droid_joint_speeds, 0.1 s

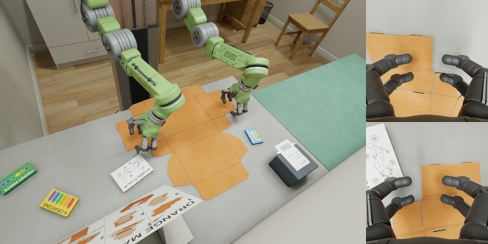R joints -9 1 67 27 105 135 -44, 518 -227 888, -15 -42 -90, -99 7 13, 47, tips 18 -31 131, 18 31 130, -18 31 130, -18 -31 130. L joints 4 4 54 45 122 144 -62, 524 230 879, -15 0 -99, 99 -1 -15, 46, tips 18 31 131, 18 -31 131, -18 -31 131, -18 31 131. Torso joints 737. Base. Camera 929 -345 1554, -49 38 -78, 49 86 11

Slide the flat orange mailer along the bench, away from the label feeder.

[-0.02, -0.01, -0.19, 0.09, 0.12, -0.16, 0.17, 0.63, 0.000, 0.000, 0.000, 0.000, 0.000, 0.000, 0.000, 0.000, 0.000, 0.000, 0.000, 0.000, -0.01, 0.06, -0.28, 0.09, 0.20, -0.26, 0.20, 0.63, 0.000, 0.000, 0.000, 0.000, 0.000, 0.000, 0.000, 0.000, 0.000, 0.000, 0.000, 0.000, 0.000, 0.000, 0.000, 0.00]
